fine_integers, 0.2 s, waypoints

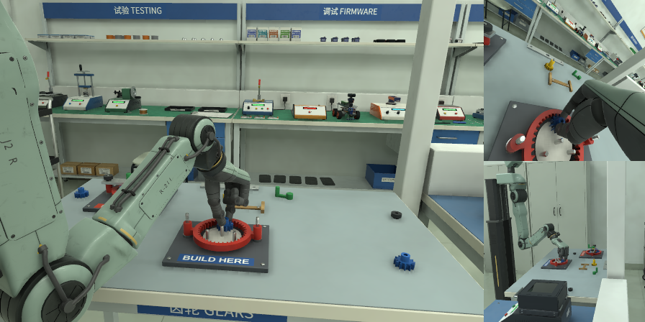R 493 -205 50, 0 -4 -100, 88 -47 2, 2, tips 20 41 148, 21 71 150, 8 54 75, -14 51 68. Base. Camera -249 -301 415, 96 8 -29, 8 -100 2
49329,-20528,5031,26627,16067,-348,238,1975,4104,14831,2129,7123,14984,836,5381,7541,-1364,5146,6774,0,0,0

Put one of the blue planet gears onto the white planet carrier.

49331,-20531,4881,26620,16060,-344,0,2023,4410,14730,2179,6727,14885,831,5352,7574,-1359,5065,6824,-8,0,2
